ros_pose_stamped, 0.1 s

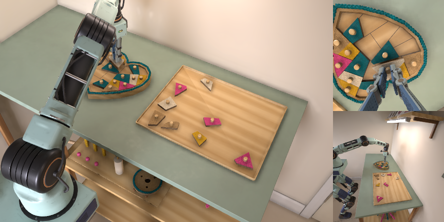R 658 235 77, 0 0 -100, 40 92 0, 12. Base. Camera -189 -450 974, 58 30 -75, 50 -87 4
pose: {position: {x: 0.6580, y: 0.2354, z: 0.0771}, orientation: {x: 0.205, y: 0.979, z: 0.002, w: 0.001}}
gripper: {position: 0.0124}
base: {forward: 0.0000, left: 0.0000, turn_left: 0.000}

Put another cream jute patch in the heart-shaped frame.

pose: {position: {x: 0.6586, y: 0.2353, z: 0.0678}, orientation: {x: 0.205, y: 0.979, z: 0.001, w: 0.005}}
gripper: {position: 0.0000}
base: {forward: 0.0000, left: -0.0002, turn_left: 0.000}
